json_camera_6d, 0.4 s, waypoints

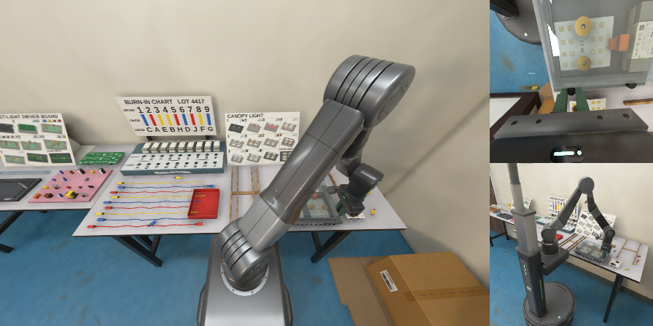R 408 208 706, 0 71 71, 0 -71 71, 14. Base. Head 0 45. Camera 709, 0 -71 -71
{"arm": {"position": [0.408, 0.208, 0.706], "rotation": [-1.000, 0.000, -0.004, -0.003, -0.706, 0.708], "gripper": 0.014}, "base": [0.000, 0.000, 0.000], "head": [-0.001, 0.784]}

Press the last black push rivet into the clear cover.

{"arm": {"position": [0.408, 0.213, 0.709], "rotation": [-1.000, 0.001, -0.003, -0.003, -0.707, 0.707], "gripper": 0.007}, "base": [0.000, 0.000, 0.000], "head": [-0.002, 0.784]}
